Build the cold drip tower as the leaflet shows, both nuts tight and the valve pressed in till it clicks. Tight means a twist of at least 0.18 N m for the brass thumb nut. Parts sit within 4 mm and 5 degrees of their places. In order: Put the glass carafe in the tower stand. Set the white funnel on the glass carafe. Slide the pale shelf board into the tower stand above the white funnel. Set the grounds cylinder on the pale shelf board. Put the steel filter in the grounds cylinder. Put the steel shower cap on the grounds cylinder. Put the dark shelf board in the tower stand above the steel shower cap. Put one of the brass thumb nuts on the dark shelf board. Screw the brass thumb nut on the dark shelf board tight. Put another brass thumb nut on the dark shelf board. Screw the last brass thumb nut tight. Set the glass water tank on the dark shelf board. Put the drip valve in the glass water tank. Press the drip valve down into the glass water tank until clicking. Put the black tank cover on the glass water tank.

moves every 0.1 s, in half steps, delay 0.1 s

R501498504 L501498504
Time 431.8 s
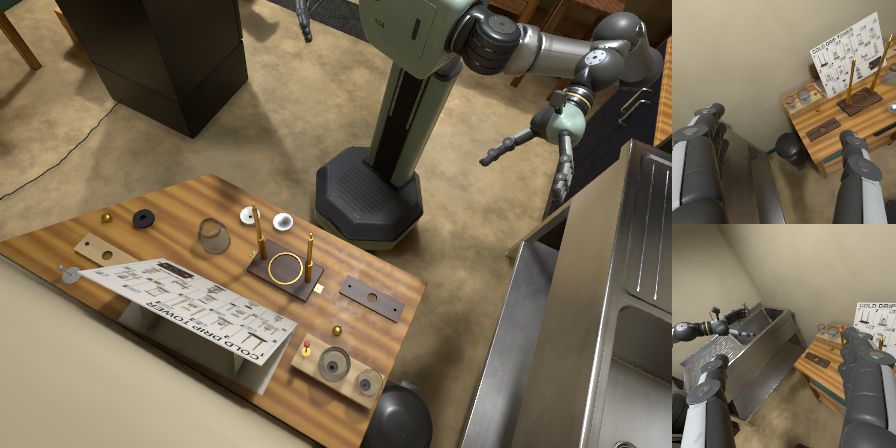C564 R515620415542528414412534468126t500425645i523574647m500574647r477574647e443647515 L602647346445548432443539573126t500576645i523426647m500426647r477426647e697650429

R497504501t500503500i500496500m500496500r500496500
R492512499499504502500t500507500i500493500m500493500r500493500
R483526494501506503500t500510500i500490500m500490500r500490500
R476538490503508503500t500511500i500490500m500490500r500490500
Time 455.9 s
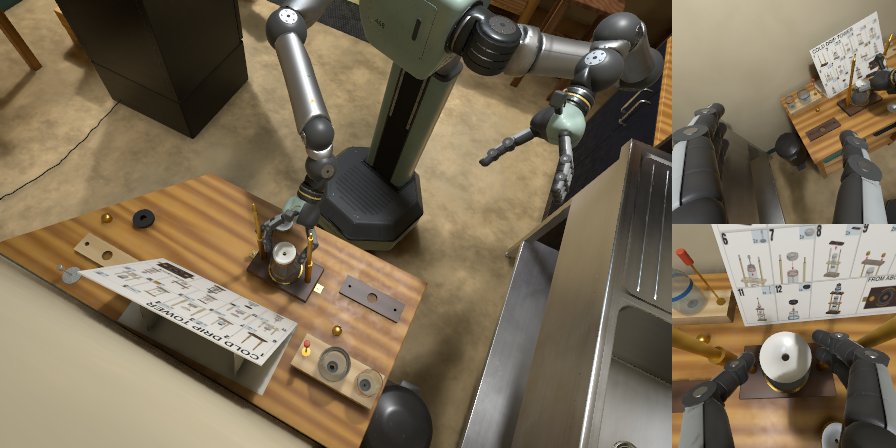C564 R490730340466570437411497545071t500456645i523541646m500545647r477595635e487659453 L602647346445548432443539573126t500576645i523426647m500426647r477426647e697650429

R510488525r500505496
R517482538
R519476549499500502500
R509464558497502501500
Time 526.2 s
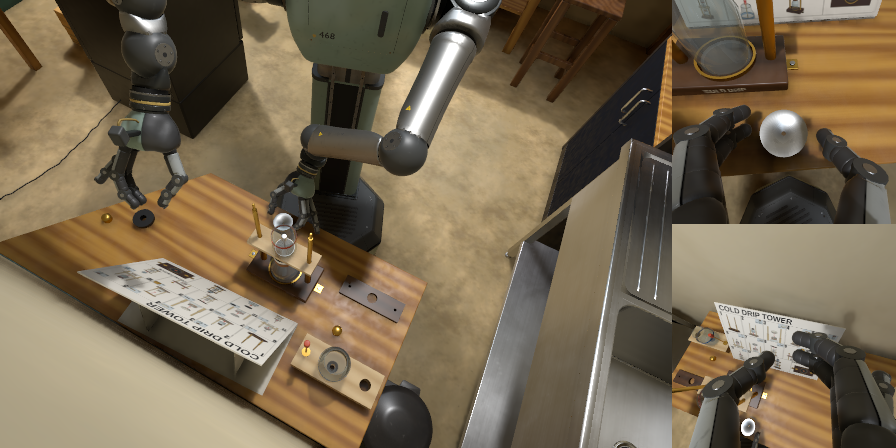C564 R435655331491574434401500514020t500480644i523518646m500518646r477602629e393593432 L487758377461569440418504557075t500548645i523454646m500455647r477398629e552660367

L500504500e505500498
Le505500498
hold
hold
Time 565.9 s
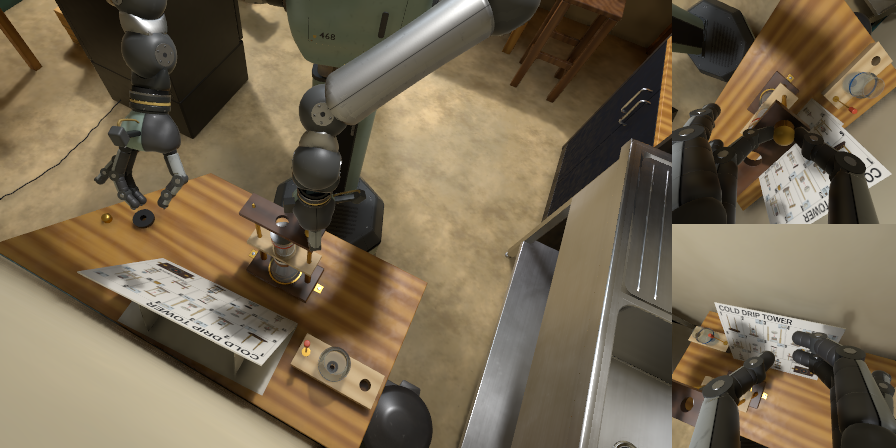C564 R435655330491574434401499514020t500480644i523518646m500518646r477602629e393593433 L505683330500600500505500400018t500519644i523422645m500483645r477420644e566578371

L501494504498604499500e496502499
L500494506498604499500e496500501
L500494506499604502500e495500502
L500494506499604502500e495500502
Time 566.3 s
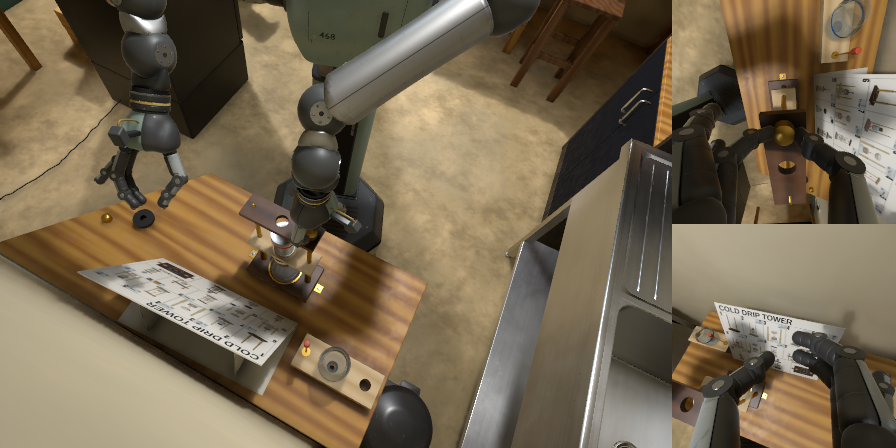C564 R435655330491574434401499514020t500480644i523518646m500518646r477602629e393593433 L505683330500600500440500420018t500519644i523423645m500483645r477422645e566578371

L500494506498604499500e496500501
L500494506498604499500e496502499
L500494506499604502500e499504497
L500494506499604502500e498502499
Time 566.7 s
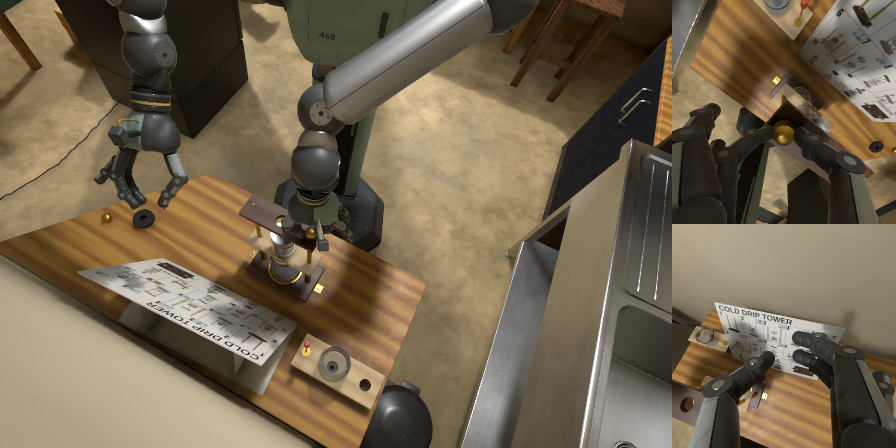C564 R435655330491574434401499514020t500480644i523518646m500518646r477602629e393593433 L505683330501600500400501496018t500518643i523423645m500483645r477422645e565578371

L500494506500604500500e496502499
L501494504500604500500e497504497
L501494504499602502500
L501494504499598502500
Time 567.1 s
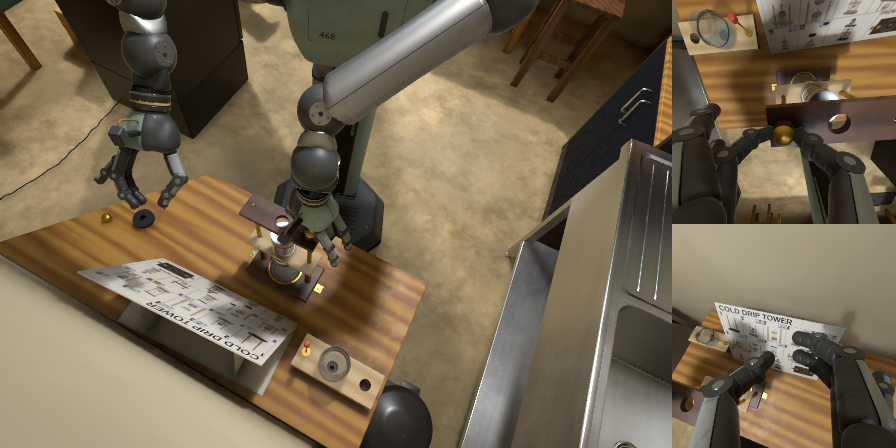C564 R435655330491574434401499514020t500480644i523518646m500518646r477602629e393593433 L505683330500600500427500568018t500518643i523423645m500483645r477422645e565578371

L501494504499560502500
L501494504500522500500
hold
hold
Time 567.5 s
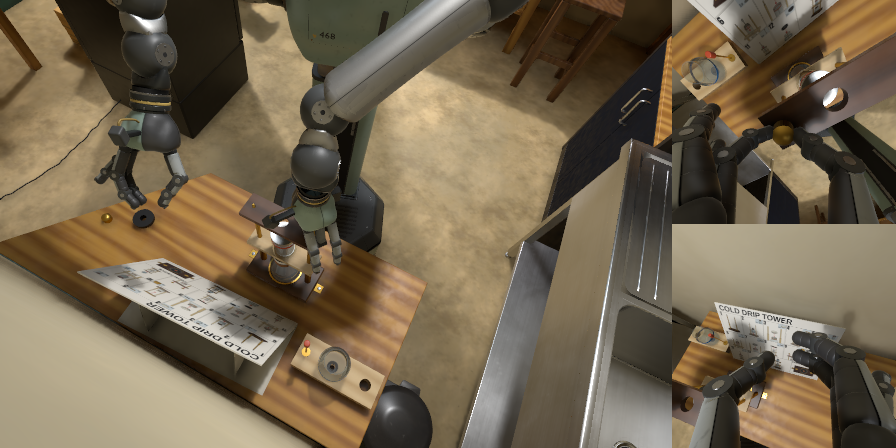C564 R435655330491574434401499514020t500480644i523518646m500518646r477602629e393593433 L505683330501600500457500590018t500518643i523423645m500483645r477422645e563575374

L502494505499496502500t500476488m500536480
Lt500492497m500514495
Lt500501500m500501500
L501496503502488501500m500501500
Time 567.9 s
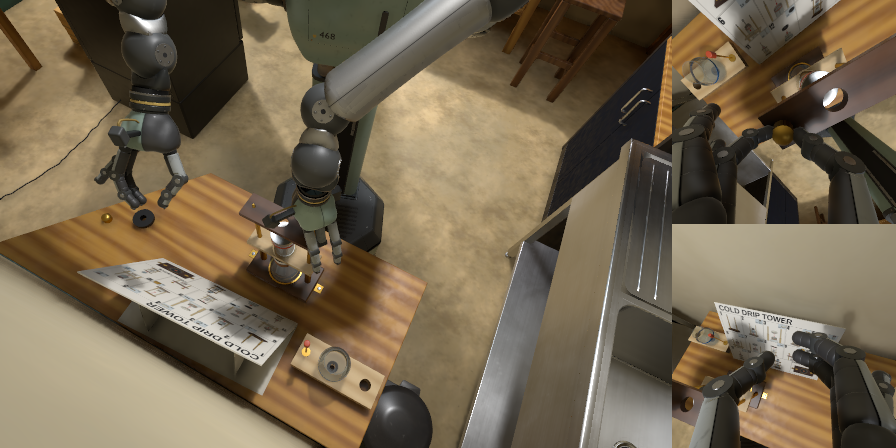C564 R435655330491574434401499514020t500480644i523518646m500518646r477602629e393593433 L505682331500600499456501590019t500518644i523423645m500481646r477422645e564575374

L501496503502452501500t500501500m500501500
L503498503500416500500t500501500m500501499
L503500503500398500500t500503500i500498499m500499499r500498499
L503500503499392502500t500504500
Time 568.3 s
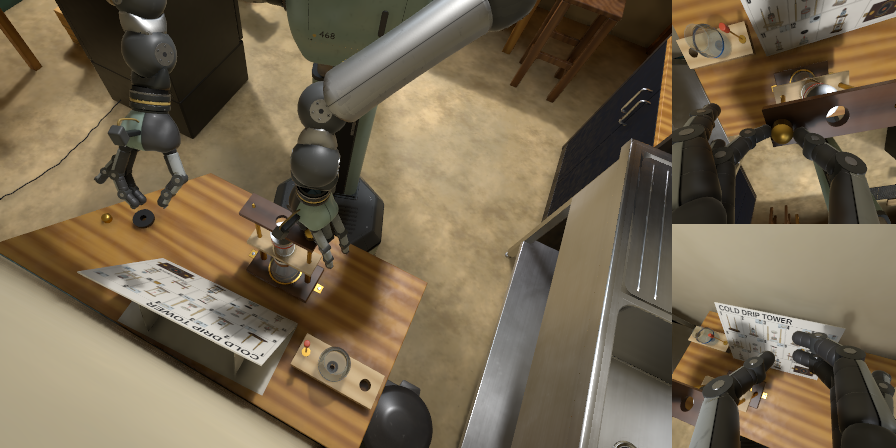C564 R435655331491574434401500514020t500480644i523518646m500518646r477602629e393593433 L505682331500600500422501563024t500520644i523422645m500478646r477422645e565577372

L504498501499392502500t500503500
L504498501502392501500t500501500m500500499
L504500501502390501500t500501500i500492496m500499500r500492496
L503500503500392500500i500491495r500490495
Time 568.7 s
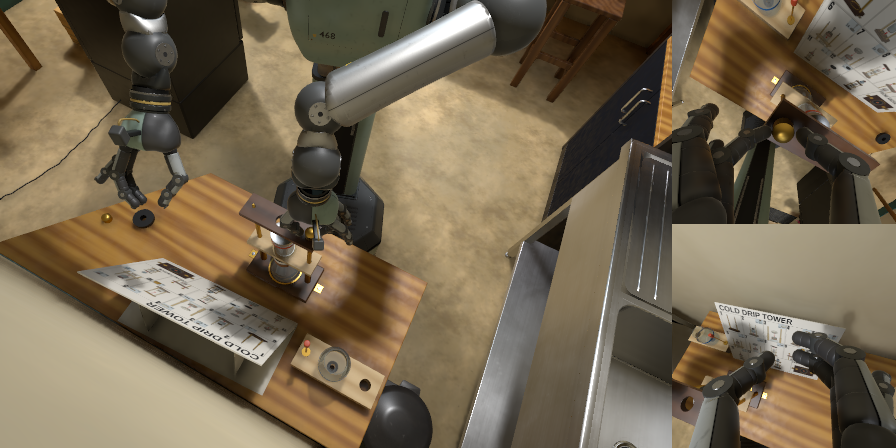C564 R435655331491574434401499514020t500480644i523518646m500518646r477602629e393593433 L505682331500600500401500485027t500523644i523421644m500478645r477420644e568583367

L503498503500394500500t500502501i500488493m500498501r500485491
L503498503500392500500t500502501i500489493r500486491
L504498501500392500500t500502501i500490494r500489492e501520492
L504498501500392500500i500492495r500492494e497510497
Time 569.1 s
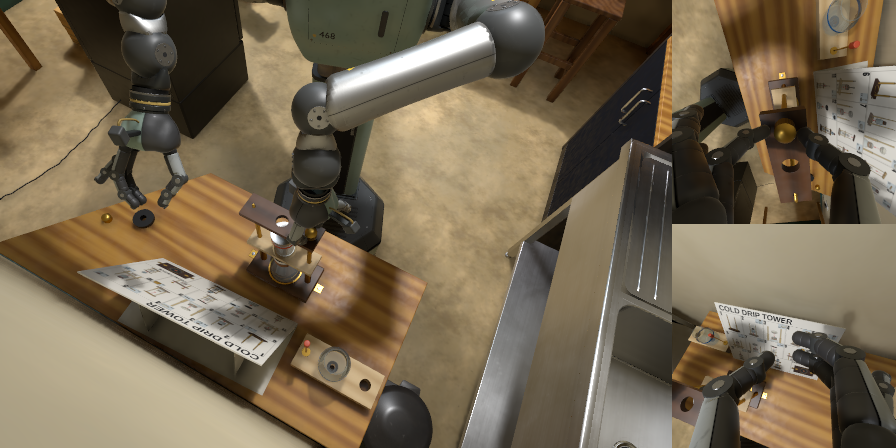C564 R435655331491574434401499514020t500480644i523518646m500518646r477602629e393593433 L505682331500600500443500418031t500525645i523407636m500476646r477404635e571590363

L501498503500392500500t500501500i500493495e494504500
L501500503500392500500t500501500i500495496r500497497e496502501
L503500503499392502500e496500501
L503498503501392503500i500498498m500499500r500499499e497496503
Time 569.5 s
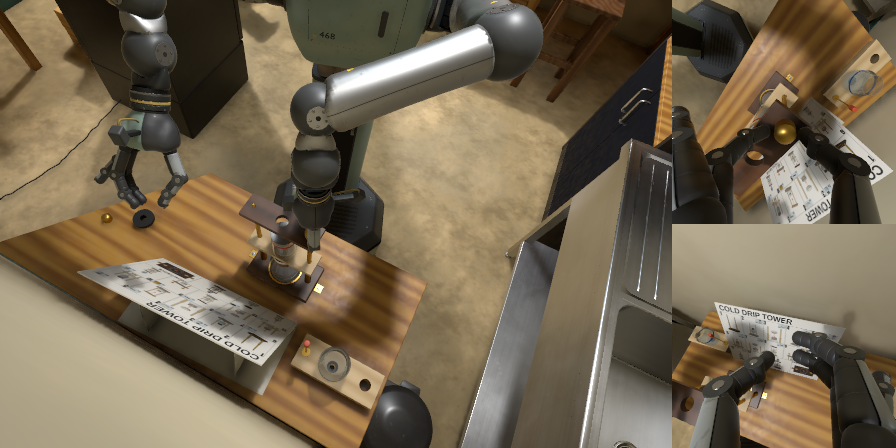C564 R435655331491574434401500514020t500480644i523518646m500518646r477602629e393593433 L505682331500600499522499402032t500526645i523399630m500476646r477399630e571591363

L504498501502392501500e496502501
L504498501500392500500r500497498e494504500
L501498503500392500500r500497497e496500501
L501498503499392502500r500498498e496504499
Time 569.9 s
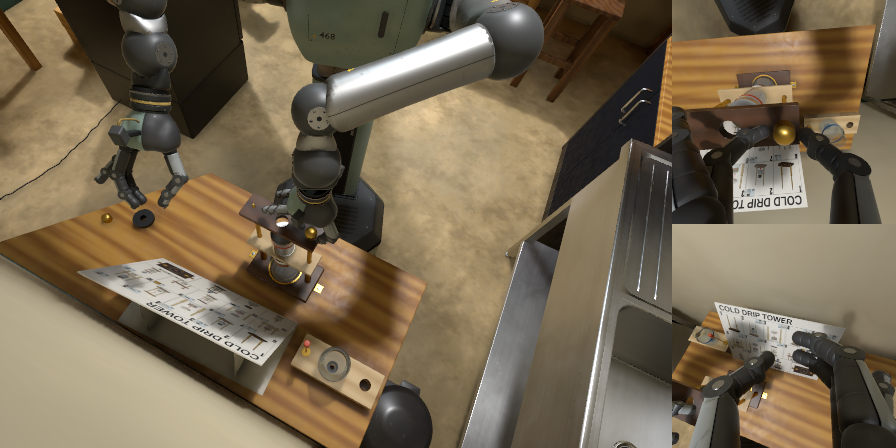C564 R435655331491574434401499514020t500480644i523518646m500518646r477602629e393593433 L505682331500600500586500449033t500526645i523398629m500476646r477399631e571590363

L503498503499392502500e496502499
L505500504502390501500e496504499
L503498503502390501500e496502501
L501500503499392502500e496502501
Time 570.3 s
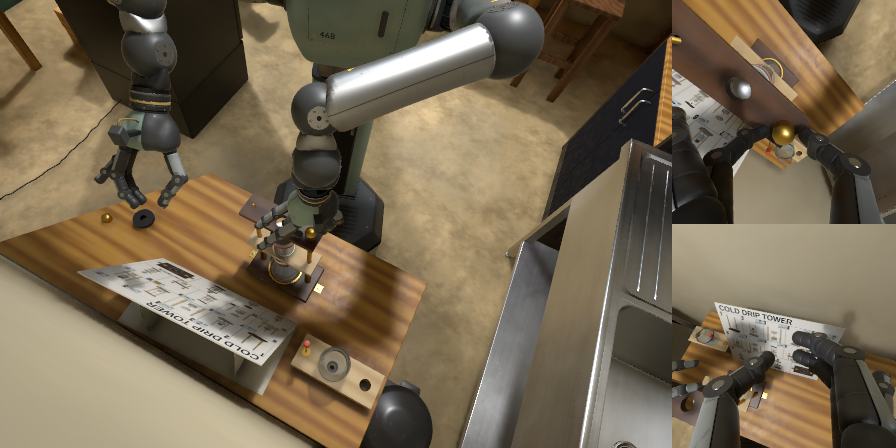C564 R435655331491574434401499514020t500480644i523518646m500518646r477602629e393593433 L505682331500600500596500529033t500526645i523398629m500475646r477397629e571590363

L501498503499392502500e499506497
L504498501500398500500
L504498501500436500500
hold
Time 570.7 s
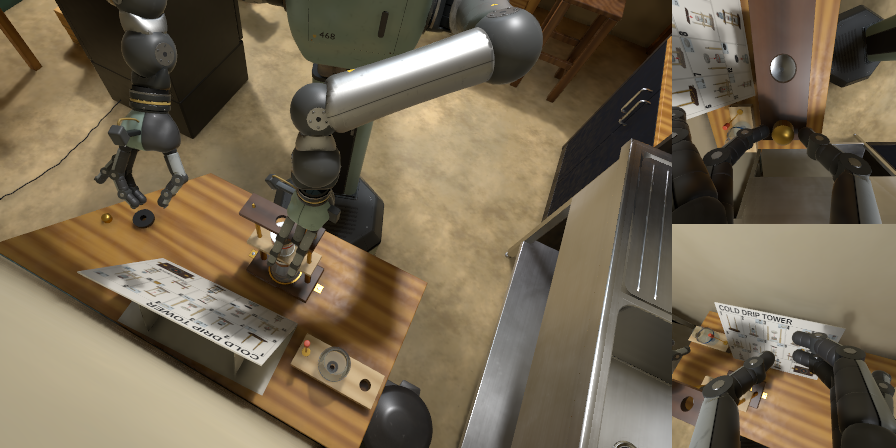C564 R435655331491574434401500514020t500480644i523518646m500518646r477602629e393593433 L505682331500600500550500587033t500526645i523398629m500475646r477397629e571592362

hold
L503498503500500500500
hold
Lt500499500m500501500
Lt500495500m500505500
L504500501500502500500t500492500m500508500
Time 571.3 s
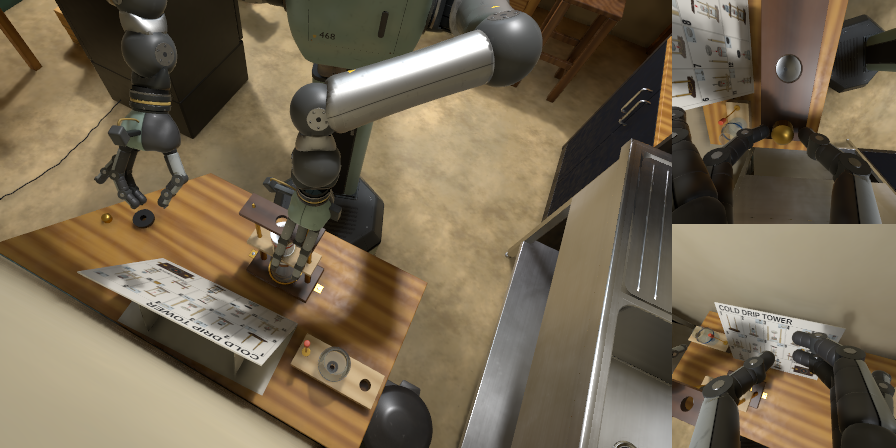C564 R435655331491574434401499514020t500480644i523518646m500518646r477602629e393593433 L505682331500600500546500589032t500526645i523398629m500476646r477397629e571592362

L504498501500504500500t500490500m500510500
L503498503499510502500t500492498i500502502m500511497r500502502
L503498503499542502500t500483492i500506505m500528486r500506505e494488506
L503498503500580500500t500472484m500543472
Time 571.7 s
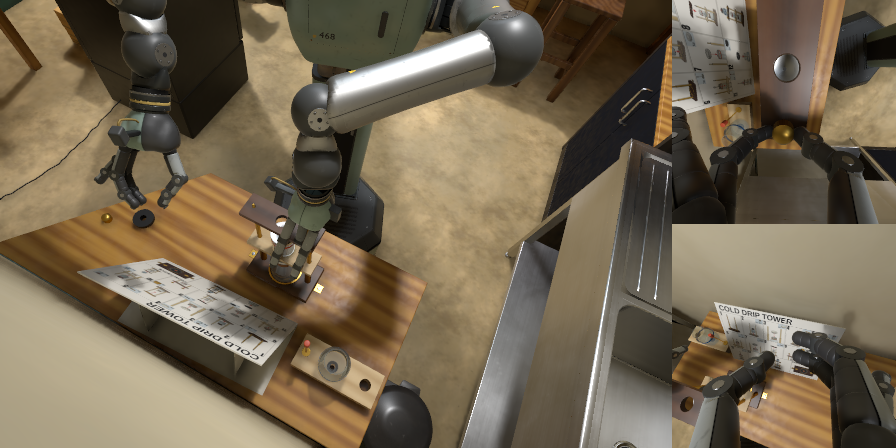C564 R435655331491574434401500514020t500480644i523518646m500518646r477602629e393593433 L505682330499600500553501585020t500519645i523398630m500481647r477398630e572592362

L501498503500598500500t500470482i500506505m500545469r500506505
L501496503498600499500t500468482i500506505m500546468r500506505
L501494504498602499500i500507505m500546469r500506505e483472518
L501494504500604500500i500507505r500507505
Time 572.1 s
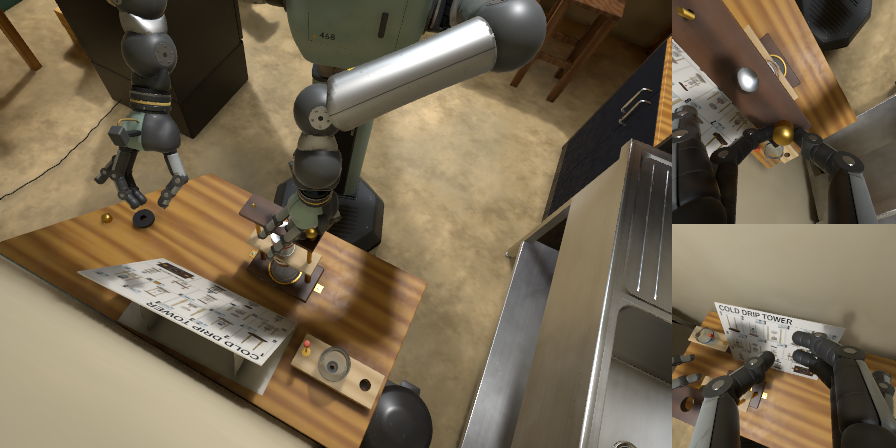C564 R435655331491574434401499514020t500480644i523518646m500518646r477602629e393593433 L505683330500600499596501527017t500518644i523405636m500483645r477405636e571588364

L501494504500602500500
L501494504498602499500i500506503e481476519
L501494504498604499500r500503502
L501494504499604497500i500504502r500503502
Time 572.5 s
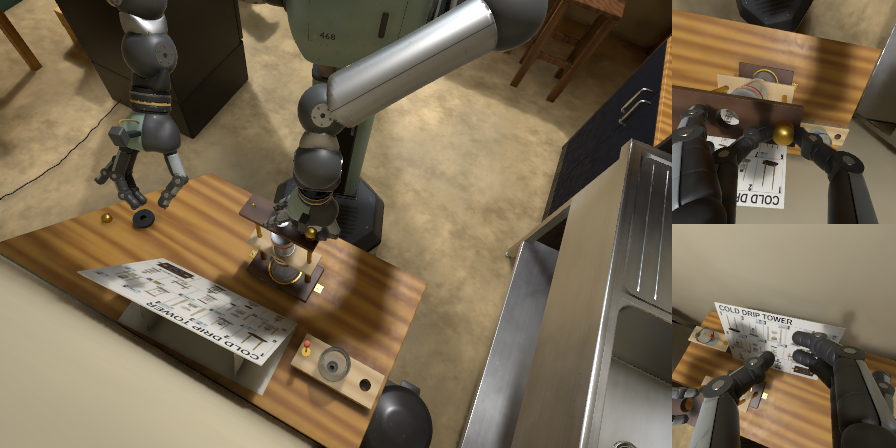C564 R435655330491574434401499513020t500480644i523518646m500518646r477602629e393593433 L505683330499600500588500452017t500518644i523413641m500483645r477411640e568582368

L501494504499604497500i500506503
L501494504498604499500e490496505
L501494504500602500500e496504499
L501494504500602500500i500504502m500545470e494504498
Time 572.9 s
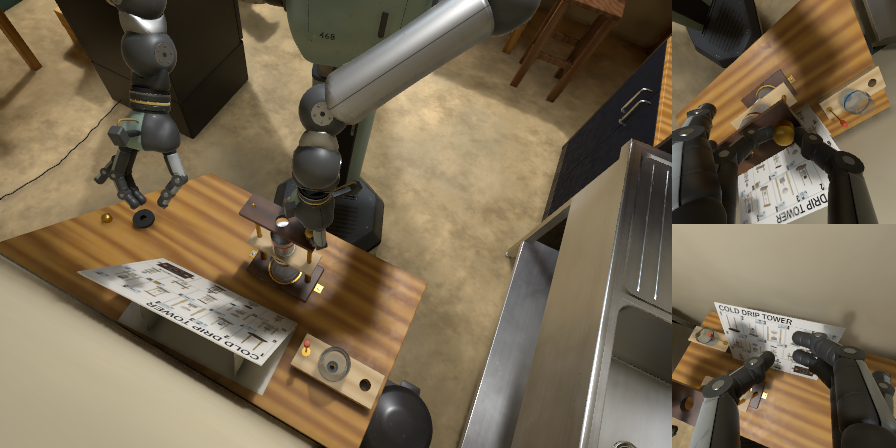C564 R435655331491574434401500514020t500480644i523518646m500518646r477602629e393593433 L505683330500600500527500404017t500518644i523419644m500483645r477414642e566578371

L501494504498602499500e496504499
L501494504498604499500e496504499
L501494504498604499500
L501494504497604501500e495498502
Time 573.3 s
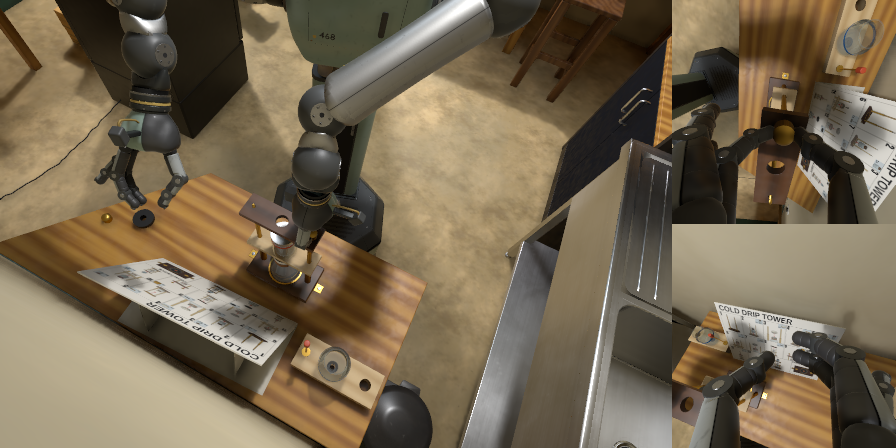C564 R435655330491574434401499514020t500480644i523518646m500518646r477602629e393593433 L505683330500600500452501412017t500518644i523422645m500483645r477414642e566579371

L501494504497602501500e501504496
L501494504498602499500e499504497
L501494504498602499500e496502501
L501494504499604502500e498502499
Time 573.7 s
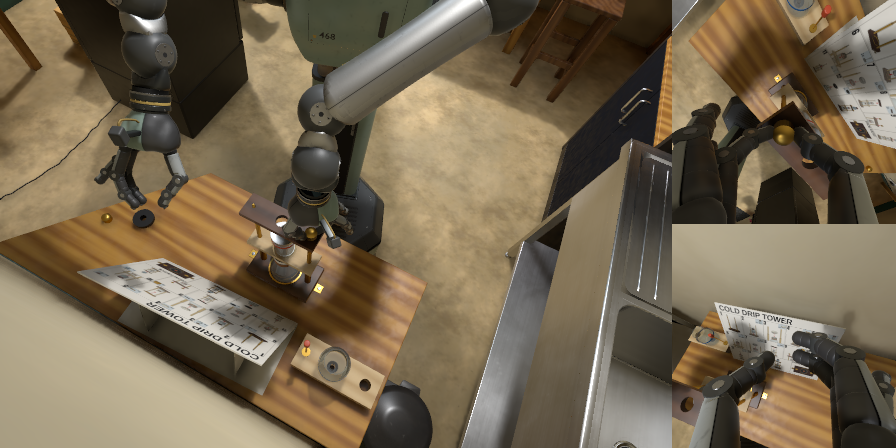C564 R435655330491574434401499514020t500480644i523518646m500518646r477602629e393593433 L505683330501600500404501472017t500518644i523422645m500483645r477414642e565578371

L502494505499602502500e501502498
L502494505499604502500e499504497
L501494504500604500500e498504499
L501494504500604500500e499504497
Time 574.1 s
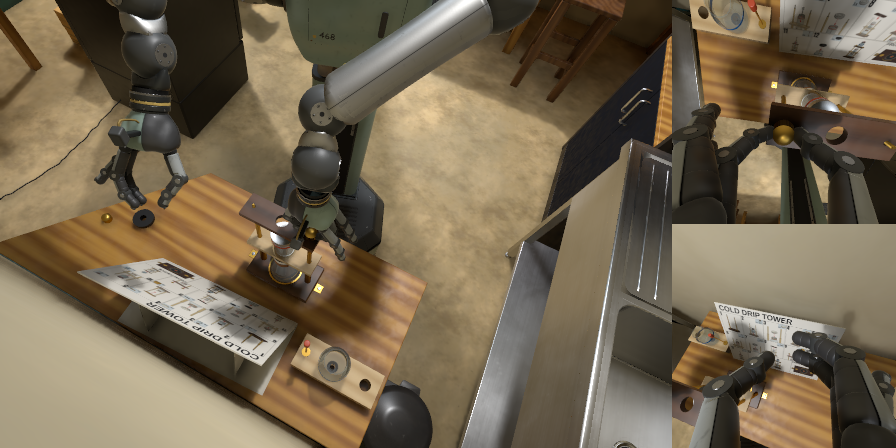C564 R435655330491574434401499514020t500480644i523518646m500518646r477602629e393593433 L505683330500600500412500548017t500518644i523422645m500483646r477414642e565578371

L501494504499604502500
L501494504499596502500
L501494504500558500500
L501494503500520500500
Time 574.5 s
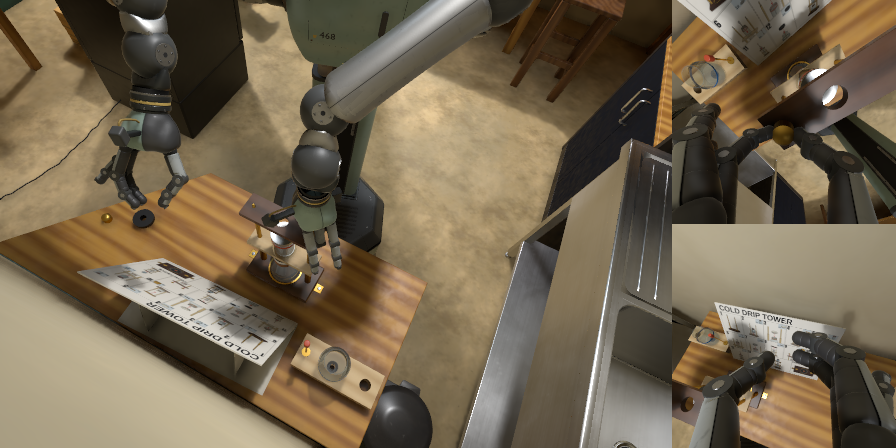C564 R435655330491574434401499514020t500480644i523518646m500518646r477602629e393593433 L505683330500600500466501594017t500518644i523422645m500483646r477414642e564576373

hold
hold
Lt500475488m500537479
L501494503501496503500t500491497m500514495
Lt500501500m500500501
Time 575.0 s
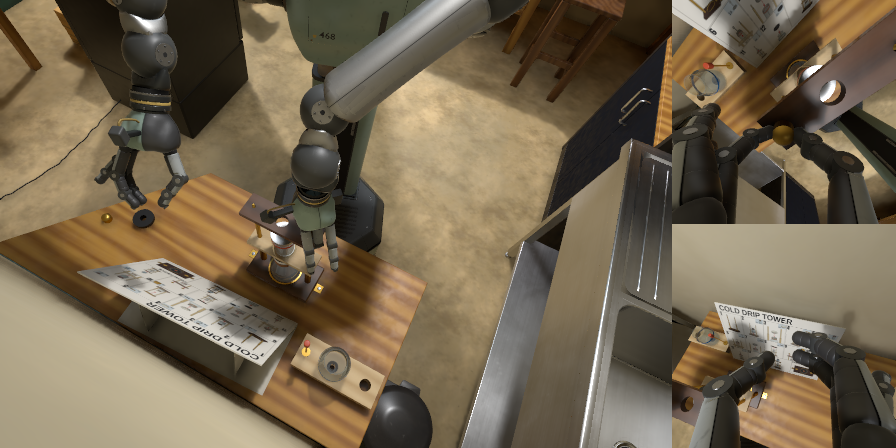C564 R435655331491574434401499514020t500480644i523518646m500518646r477602629e393593433 L505683330500600499469501595017t500518644i523422645m500483646r477414642e563576374

L501496503500490500500m500499500
L501496503500456500500t500501499
L503498503502420501500
L506500502502402501500t500502500m500499499
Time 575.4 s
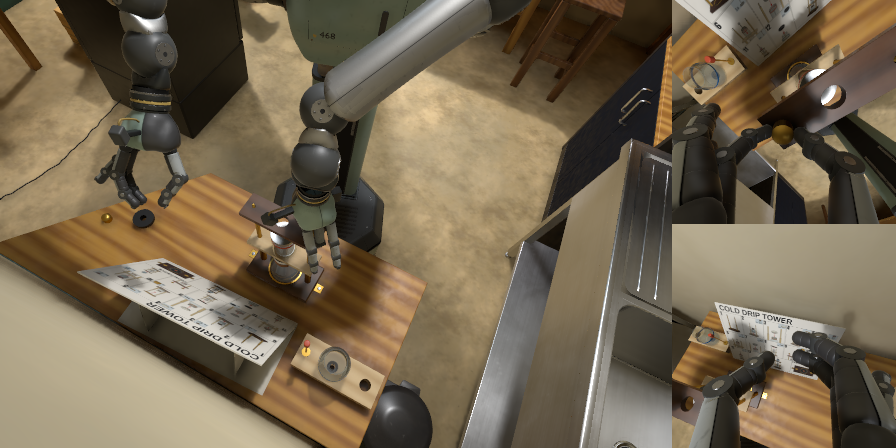C564 R435655331491574434401500514020t500480644i523518646m500518646r477602629e393593433 L505682331500600499455501589023t500520644i523422645m500479647r477414642e564577373

L505500504500398500500t500505500i500492496m500497499r500495496
L505498504500398500500t500507500i500486492m500497499r500492494
L503498503500396500500t500505501i500483489m500497500r500491493
L501500503500396500500i500487491r500488491
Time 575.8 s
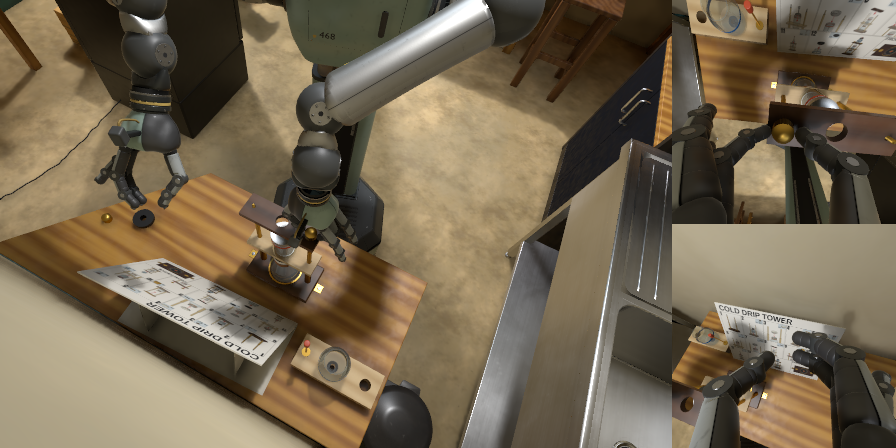C564 R435655331491574434401499514020t500480644i523518646m500518646r477602629e393593433 L505682331500600500406500534029t500523644i523416642m500477646r477411639e568582368

L504500501500396500500i500489492
L504498501499396502500i500492494r500493495
L503498503499398502500
L503498503502398501500i500497497
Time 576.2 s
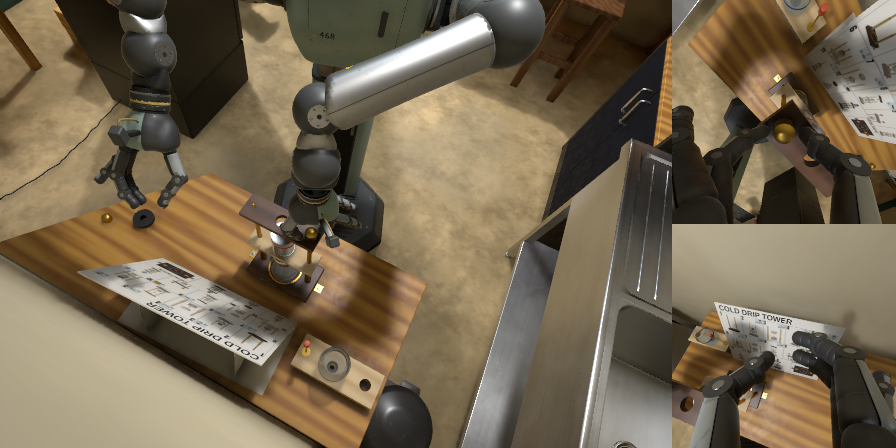C564 R435655331491574434401500514020t500480644i523518646m500518646r477602629e393593433 L505682331500600499410500457033t500526645i523401632m500475646r477399631e570588364

L503500503502396501500r500499499e493512495
L502500501500398500500e492498504
L501498503500396500500i500499499e493500502
L501498503500398500500i500499500e494502500
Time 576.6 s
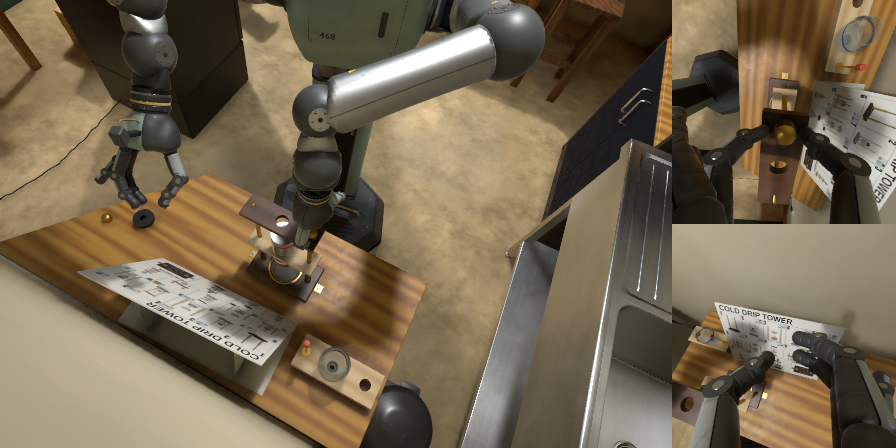C564 R435655331491574434401499513020t500480644i523518646m500518646r477602629e393593433 L505683330500600500466500406033t500526645i523398629m500475646r477399631e571590363

L504498501500398500500e496504499
L504498501499396502500e498502499
L503498503501396503500e498502499
L503498503502396501500e498504499
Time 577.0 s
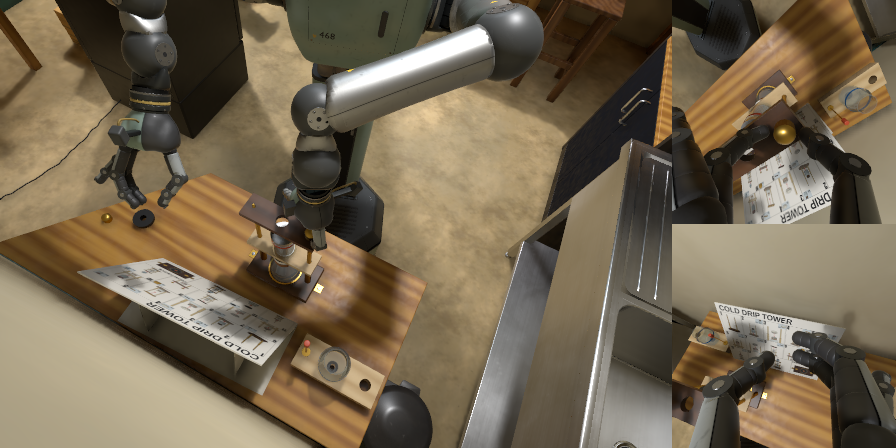C564 R435655331491574434401500514020t500480644i523518646m500518646r477602629e393593433 L505682330500600499542499409033t500526645i523397629m500475646r477399631e571591363

L503498503500396500500e494502500
L501498503500396500500e494504500
L501498503500396500500e493500502
L503500503500396500500e496502501
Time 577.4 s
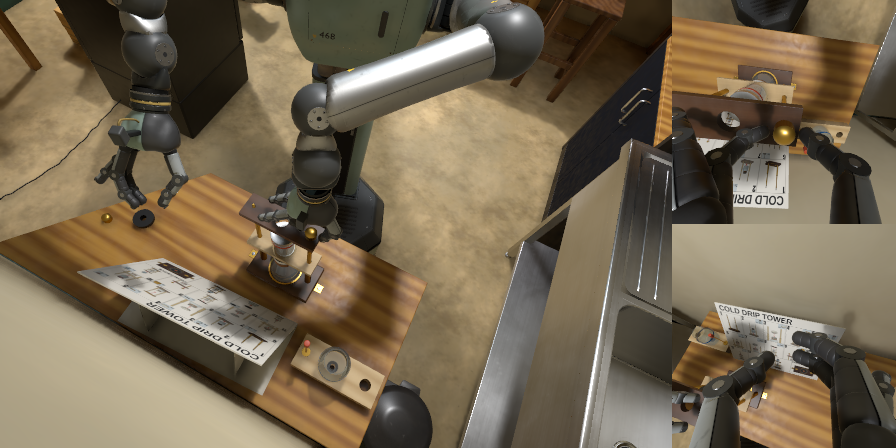C564 R435655331491574434401499514020t500480644i523518646m500518646r477602629e393593433 L505682331500600500594500466033t500526645i523397629m500475646r477399631e571591363

L504498501499396502500e498502499
L504498501501396503500e498502499
L503498503501396503500e496504499
L503498503500398500500e496504499
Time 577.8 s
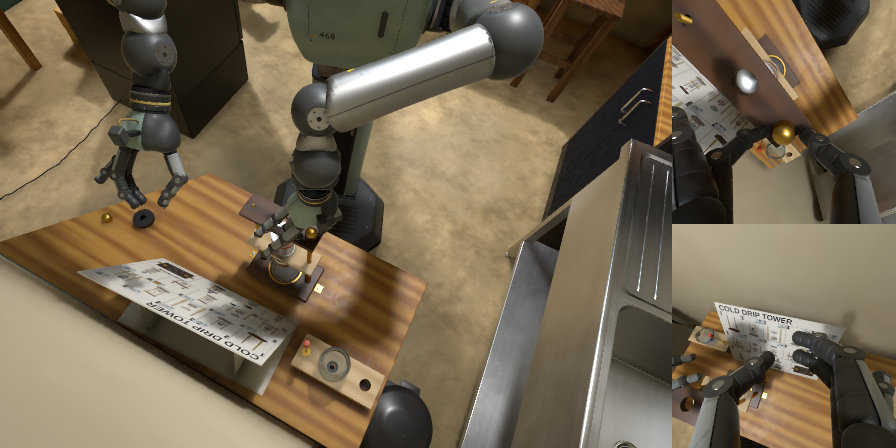C564 R435655331491574434401500514020t500480644i523518646m500518646r477602629e393593433 L505682330500600500590500543033t500526645i523397629m500475646r477399631e571590363

L503498503500404500500e496504499
L501498503500442500500
L503500503500480500500
hold
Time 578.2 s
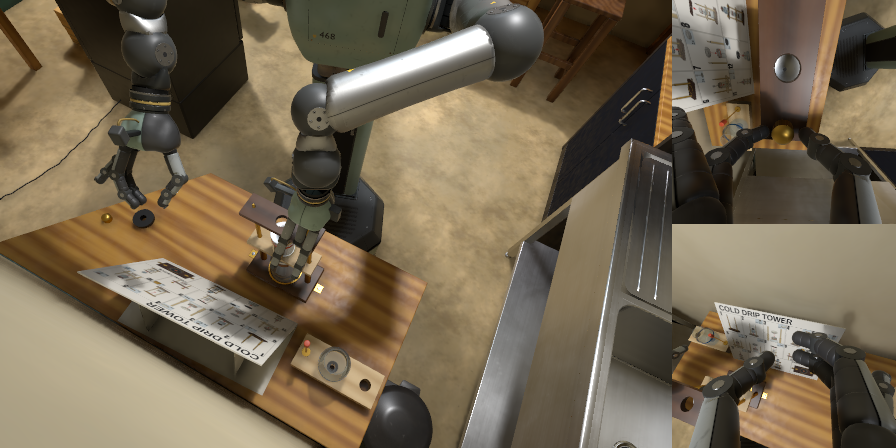C564 R435655331491574434401499514020t500480644i523518646m500518646r477602629e393593433 L505682331500600500547500588033t500526645i523397629m500475646r477399631e571591363

hold
Lt500498500m500501501
L502498501499502502500t500495500m500504501
Lt500491500m500508500
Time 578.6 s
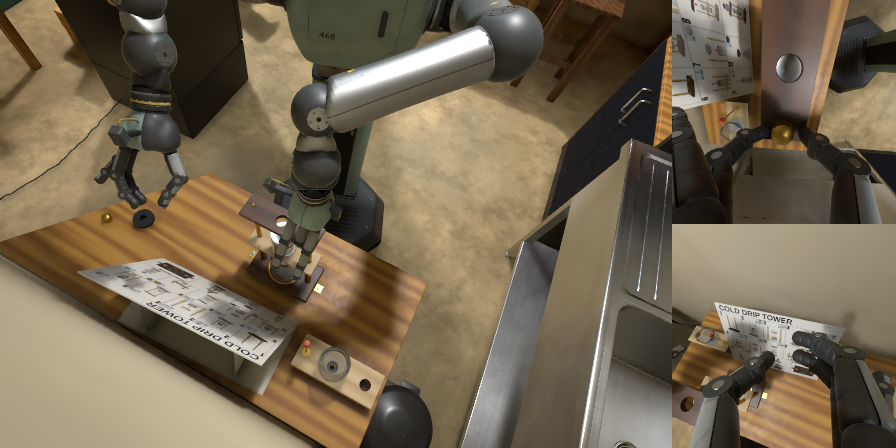C564 R435655331491574434401499514020t500480644i523518646m500518646r477602629e393593433 L505682331500600500546500589032t500526645i523397629m500476647r477399631e571591362

L504498501500510500500t500490500m500510500
L503498503500544500500t500495500m500506500
L503498503500580500500t500495498m500510497r500499499
L501498503498598499500t500482491i500503503m500529485r500501501e484476516
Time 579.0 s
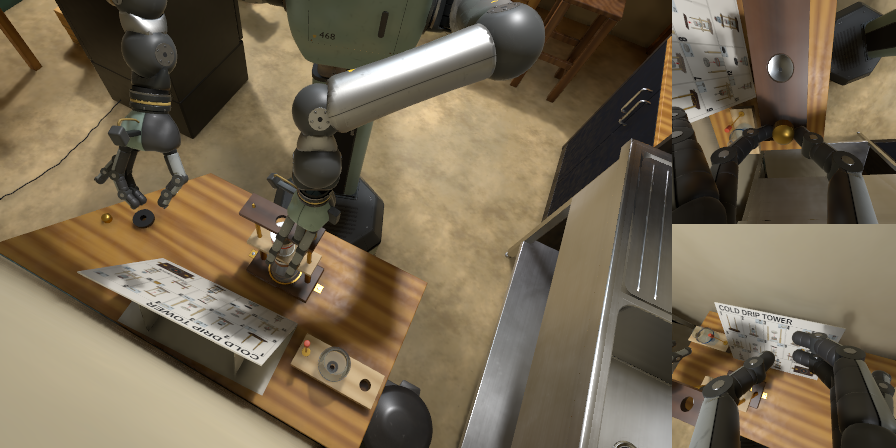C564 R435655331491574434401499514020t500480644i523518646m500518646r477602629e393593433 L505682331500600500565500576022t500520646i523397629m500481648r477399631e571590363

L501498503498602499500t500471484i500506505m500543472r500505504
L501498503500604500500t500469483i500508506m500544470r500507506
L501496503500604500500t500468482i500506505m500545469r500507506e483474518
L501494503498604499500i500506505r500506505
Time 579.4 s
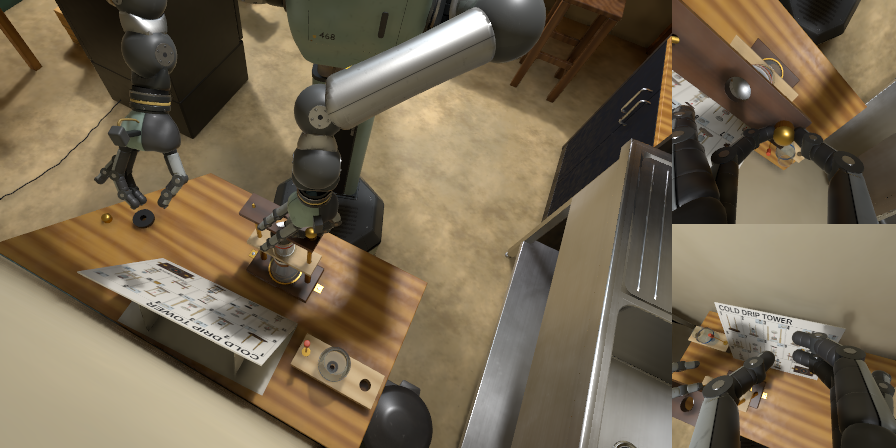C564 R435655331491574434401499514020t500480644i523518646m500518646r477602629e393593433 L505683330500600500600500509017t500518644i523404635m500483646r477404635e569585366

L501494503498604499500i500507505r500506504
L501494503500604500500i500506504
L501494503500604500500
L501494503498604499500i500504502r500504502e489496507
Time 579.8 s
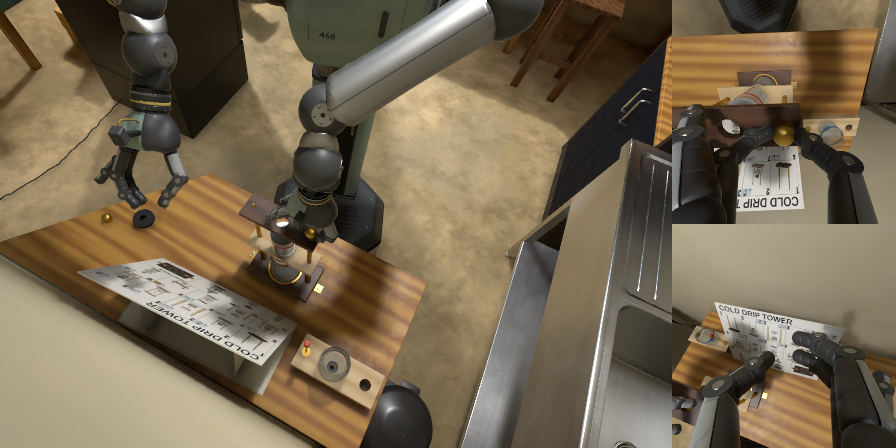C564 R435655331491574434401499514020t500480644i523518646m500518646r477602629e393593433 L505683330500600500583500444017t500518644i523410639m500483646r477411640e567580370

L501494503498604499500i500505503r500505503e494502500
L501494503498604499500e494502500
L499494504498602499500i500505502r500505503e494504498
L501494504498602499500e496504499
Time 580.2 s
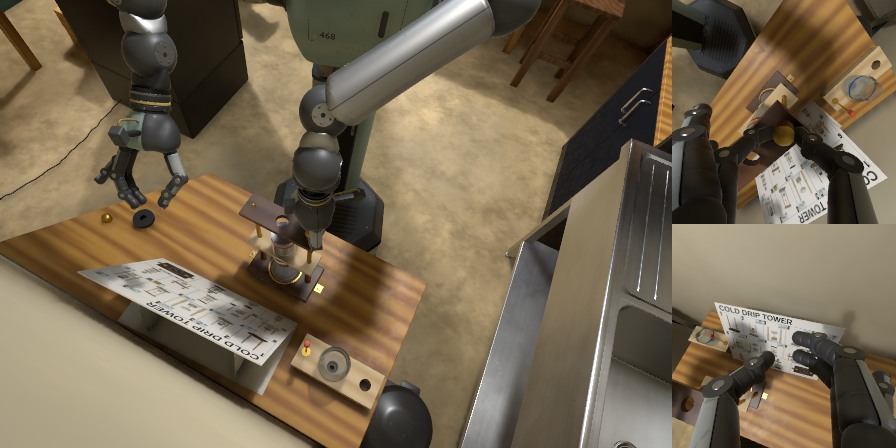C564 R435655330491574434401499514020t500480644i523518646m500518646r477602629e393593433 L505683330500600500508500400017t500518644i523415642m500483646r477415642e566579371

L501494504498602499500e496502501
L501494504498604499500i500504502r500501500e495500502
L501494504498604499500e495500502
L501494504499604502500e496500501
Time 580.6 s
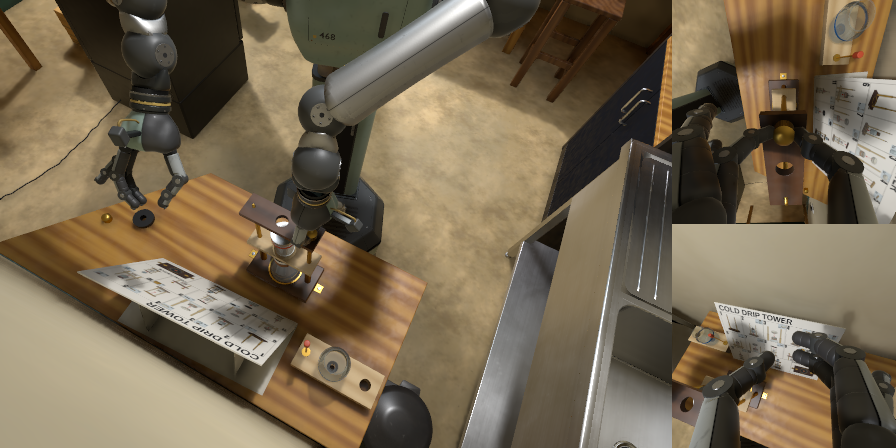C564 R435655330491574434401499514020t500480644i523518646m500518646r477602629e393593433 L505683330500600500436500423017t500518644i523420644m500483646r477419644e566579371

L501494504499602502500r500502501e496500501
L501494504498604499500e496502499
L501494504498604499500e499504497
L501494504499602502500e499502497
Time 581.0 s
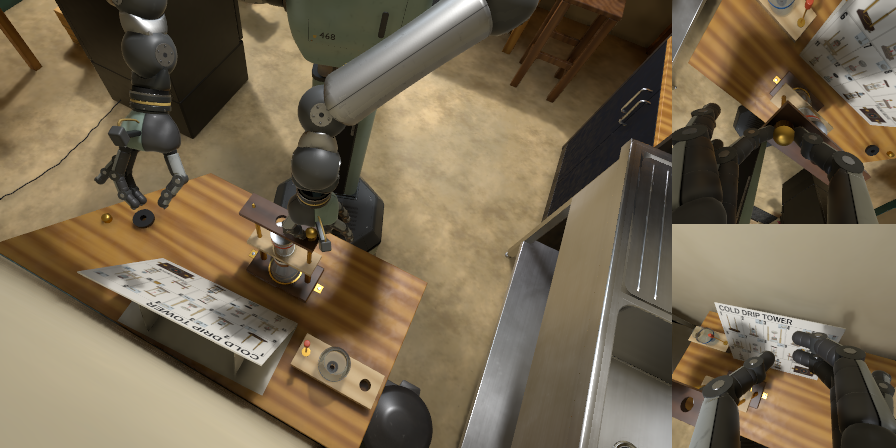C564 R435655330491574434401499514020t500480644i523518646m500518646r477602629e393593433 L505683330501600500400501492017t500518644i523422645m500483646r477420644e565578371

L501494504499604502500e500502500
L502494505499604502500e499504497
L502494505500602500500e499504497
L501494504500604500500e496500501
